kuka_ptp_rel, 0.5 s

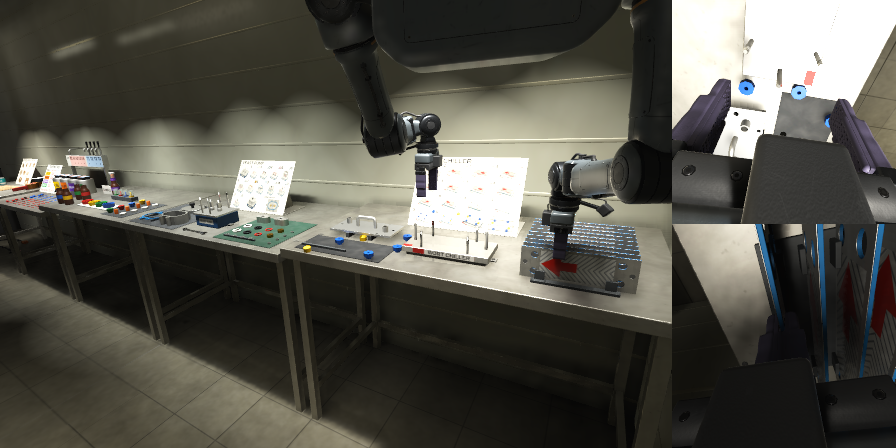R joints -14 2 -4 97 -3 -83 -67, 341 -226 88, 0 -1 -100, 96 -28 0, 4. L joints 28 -8 4 66 -67 -100 -39, 539 128 216, 0 0 -100, -96 28 0, 94. Torso joints 715. Base. Camera -701 33 505, 90 31 -30, 30 -95 -8

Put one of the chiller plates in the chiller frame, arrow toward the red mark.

R: PTP_REL {A1 -0.36, A2 -0.04, A3 0.01, A4 1.83, A5 -0.11, A6 -1.47, A7 0.10}
R: GRIP(0.0)
